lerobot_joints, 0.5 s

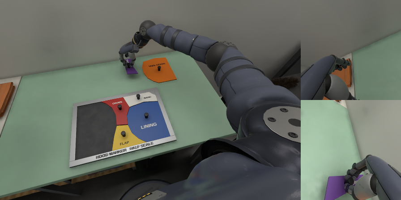R joints 69 42 -71 64 89 -53 -26, 682 -264 54, 0 0 -100, 77 64 0, 7, tips 15 35 124, 24 56 125, 7 57 125, -10 40 59, -21 40 54. L joints 80 41 -60 97 56 -89 47, 620 201 254, 0 0 -100, -100 0 0, 96, tips 15 12 123, 21 -106 124, 4 -106 125, -13 -107 122, -28 -104 102. Torso joints 640. Camera 112 -39 562, 50 -32 -81, -53 -85 0
{"right_j1.pos": 68.5, "right_j2.pos": 41.6, "right_j3.pos": -70.8, "right_j4.pos": 63.6, "right_j5.pos": 89.0, "right_j6.pos": -52.7, "right_j7.pos": -25.5, "right_grip.pos": 7, "right_thumb_x.pos": 15.2, "right_thumb_y.pos": 34.9, "right_thumb_z.pos": 123.8, "right_index_x.pos": 23.8, "right_index_y.pos": 55.9, "right_index_z.pos": 125.4, "right_middle_x.pos": 6.5, "right_middle_y.pos": 57.3, "right_middle_z.pos": 125.2, "right_ring_x.pos": -9.5, "right_ring_y.pos": 40.1, "right_ring_z.pos": 59.2, "right_little_x.pos": -20.9, "right_little_y.pos": 40.1, "right_little_z.pos": 53.7, "left_j1.pos": 80.2, "left_j2.pos": 41.3, "left_j3.pos": -60.2, "left_j4.pos": 96.9, "left_j5.pos": 56.4, "left_j6.pos": -89.4, "left_j7.pos": 46.6, "left_grip.pos": 100, "left_thumb_x.pos": 15.1, "left_thumb_y.pos": 12.0, "left_thumb_z.pos": 123.1, "left_index_x.pos": 21.1, "left_index_y.pos": -105.7, "left_index_z.pos": 124.2, "left_middle_x.pos": 4.0, "left_middle_y.pos": -106.2, "left_middle_z.pos": 125.3, "left_ring_x.pos": -12.5, "left_ring_y.pos": -106.9, "left_ring_z.pos": 121.6, "left_little_x.pos": -28.1, "left_little_y.pos": -104.4, "left_little_z.pos": 102.2, "t1.pos": 639.7}

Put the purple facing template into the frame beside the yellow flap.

{"right_j1.pos": 68.9, "right_j2.pos": 42.2, "right_j3.pos": -70.6, "right_j4.pos": 65.4, "right_j5.pos": 89.3, "right_j6.pos": -53.7, "right_j7.pos": -25.7, "right_grip.pos": 0, "right_thumb_x.pos": 16.2, "right_thumb_y.pos": 43.5, "right_thumb_z.pos": 121.3, "right_index_x.pos": 22.8, "right_index_y.pos": 50.9, "right_index_z.pos": 123.4, "right_middle_x.pos": 5.9, "right_middle_y.pos": 52.9, "right_middle_z.pos": 123.4, "right_ring_x.pos": -10.0, "right_ring_y.pos": 41.5, "right_ring_z.pos": 56.4, "right_little_x.pos": -21.0, "right_little_y.pos": 41.0, "right_little_z.pos": 51.3, "left_j1.pos": 80.2, "left_j2.pos": 41.3, "left_j3.pos": -60.2, "left_j4.pos": 96.9, "left_j5.pos": 56.4, "left_j6.pos": -89.4, "left_j7.pos": 46.7, "left_grip.pos": 100, "left_thumb_x.pos": 15.1, "left_thumb_y.pos": 12.0, "left_thumb_z.pos": 123.1, "left_index_x.pos": 21.1, "left_index_y.pos": -105.7, "left_index_z.pos": 124.2, "left_middle_x.pos": 4.0, "left_middle_y.pos": -106.2, "left_middle_z.pos": 125.3, "left_ring_x.pos": -12.5, "left_ring_y.pos": -106.9, "left_ring_z.pos": 121.6, "left_little_x.pos": -28.1, "left_little_y.pos": -104.4, "left_little_z.pos": 102.2, "t1.pos": 639.8}
